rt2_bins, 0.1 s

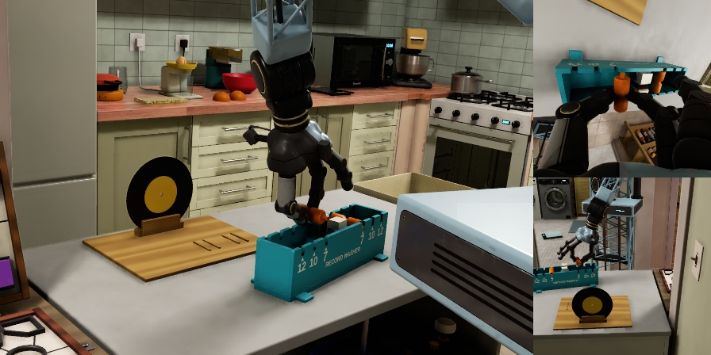R 667 66 141, 22 -35 -91, 48 -78 41, 14, tips 0 -22 175, 30 94 176, 0 16 177, -30 95 176. Camera -338 605 486, 88 -40 -25, -40 -92 7

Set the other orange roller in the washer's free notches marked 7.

0 128 129 127 129 128 126 255 128 128 128 128 128 128 128 128 128 128 128 128
